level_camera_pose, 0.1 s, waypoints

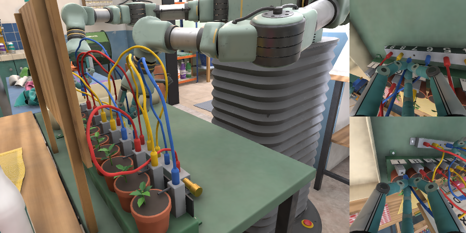R -319 187 782, 9 91 -41, 17 -42 -89, 1, tips 0 -7 146, 8 3 147, -9 4 146. L -144 251 658, -36 91 22, 78 42 -47, 1, tips 0 7 145, 9 -3 146, -8 -3 147. Base. Camera 348, -2 38 93, 100 5 0
R420547446509591459517458411001t500500500i500500500m500500500 L464563414464591522578542453001t500500500i500500500m500500500 B500500500

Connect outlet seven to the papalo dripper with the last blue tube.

R419548445508591459517458411000t500504498i491496495m508497496 L464565414464591522578542453000t500496498i492503496m508503496
